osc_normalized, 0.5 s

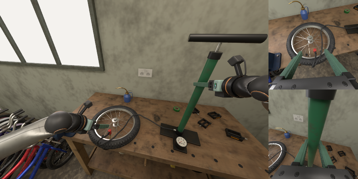R 583 -213 427, 91 18 -38, 20 -98 0, 34. L 425 276 208, 65 -10 -75, -15 -99 1, 80. Camera 129 20 612, 86 18 -48, 21 -98 0

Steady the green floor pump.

[0.145, -0.003, -0.004, 0.000, 0.000, 0.000, 0.98, 0.000, 0.000, 0.000, 0.000, 0.000, 0.000, -1.00]
